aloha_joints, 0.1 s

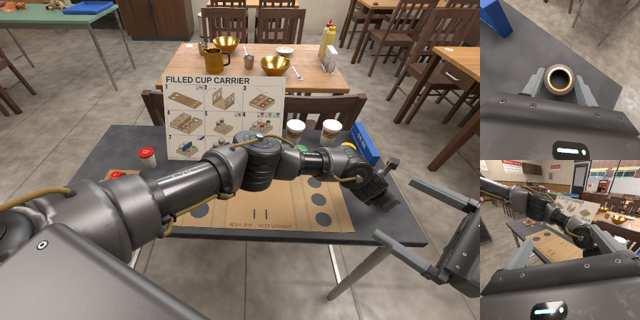R joints 32 56 -33 142 -28 -5 -119, 415 -110 287, 35 93 -7, 91 -32 28, 110. L joints 72 -11 -94 49 -31 -23 -86, 682 -180 26, 55 -46 -70, -64 -77 0, 57. Torso joints 708. Base. Head 27 46. Camera 122 36 605, 62 32 -72, 45 -89 0
[1.252, -0.195, -1.637, 0.856, -0.533, -0.407, -1.501, 0.52, 0.559, 0.980, -0.567, 2.481, -0.492, -0.087, -2.085, 1.00, 0.708, 0.000, 0.000, 0.000, 0.472, 0.802]

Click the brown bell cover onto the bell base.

[1.282, -0.137, -1.607, 0.971, -0.586, -0.466, -1.448, 0.43, 0.561, 0.979, -0.568, 2.482, -0.494, -0.089, -2.084, 1.00, 0.708, 0.000, 0.000, 0.000, 0.473, 0.802]
